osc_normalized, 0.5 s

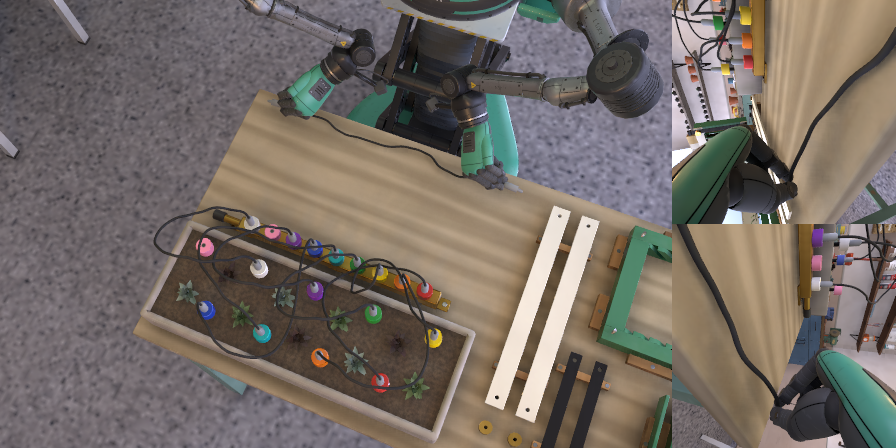R 371 -236 38, 0 -75 -66, 100 0 1, 0, tips 15 38 125, 16 53 126, 7 44 68, -10 41 61, -22 41 55. L 375 242 38, 0 75 -66, -100 3 3, 0, tips 15 -39 125, 16 -55 126, 7 -44 68, -10 -41 61, -21 -40 55. Base. Camera 1035 269 1413, -31 -20 -93, -40 92 -7

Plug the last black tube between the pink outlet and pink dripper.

[0.226, -0.027, 0.341, 0.508, 0.019, -0.102, 1.00, 0.000, 0.000, 0.000, 0.000, 0.000, 0.000, 0.000, 0.000, -0.009, 0.001, 0.004, -0.003, 0.001, 0.002, -0.008, 0.157, -0.165, 0.452, -0.520, 0.158, -0.059, 1.00, 0.000, 0.000, 0.000, 0.000, 0.000, 0.000, 0.000, -0.002, -0.023, -0.006, 0.000, -0.006, -0.004, -0.007, -0.014, 0.000, 0.000, 0.000]
